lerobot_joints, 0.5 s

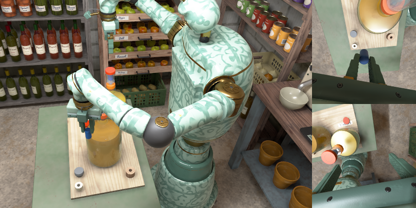R joints 128 55 -94 113 -111 128 -165, 402 -252 414, 0 0 -100, 0 -100 0, 110. L joints 101 29 -85 82 135 -122 -14, 542 155 308, -1 1 -100, -94 34 1, 21. Torso joints 332. Base. Camera 557 887 1068, -26 -71 -66, -96 27 8
{"right_j1.pos": 127.5, "right_j2.pos": 55.2, "right_j3.pos": -94.4, "right_j4.pos": 113.4, "right_j5.pos": -111.0, "right_j6.pos": 127.6, "right_j7.pos": -165.4, "right_grip.pos": 100, "left_j1.pos": 101.5, "left_j2.pos": 28.7, "left_j3.pos": -84.6, "left_j4.pos": 81.9, "left_j5.pos": 135.1, "left_j6.pos": -122.1, "left_j7.pos": -14.0, "left_grip.pos": 19, "t1.pos": 332.1, "forward.pos": 0.0, "left.pos": 0.0, "turn_left.pos": 0.0}

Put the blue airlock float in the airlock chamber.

{"right_j1.pos": 127.5, "right_j2.pos": 55.2, "right_j3.pos": -94.4, "right_j4.pos": 113.4, "right_j5.pos": -111.0, "right_j6.pos": 127.6, "right_j7.pos": -165.4, "right_grip.pos": 100, "left_j1.pos": 117.0, "left_j2.pos": 20.3, "left_j3.pos": -88.4, "left_j4.pos": 77.7, "left_j5.pos": 153.3, "left_j6.pos": -128.8, "left_j7.pos": -4.0, "left_grip.pos": 14, "t1.pos": 332.1, "forward.pos": 0.0, "left.pos": 0.0, "turn_left.pos": 0.0}
